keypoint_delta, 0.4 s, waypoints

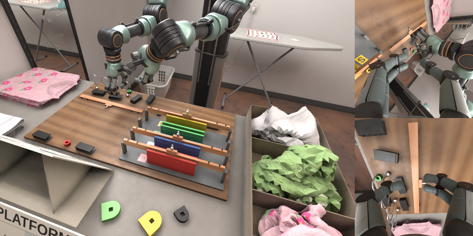R -239 475 734, 0 100 1, -30 1 -95, 36, tips 0 -27 129, 12 26 131, -12 26 131. L -126 319 620, -49 71 51, -49 -71 51, 24, tips 0 21 145, 12 -20 147, -12 -20 147. Base. Camera 1397, 4 64 76, 100 -6 0

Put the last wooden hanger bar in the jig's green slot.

R499521499502500505499500497t500500500i500500500m500500500 L500518500500499499500499499t500500500i500500500m500500500 B500500500
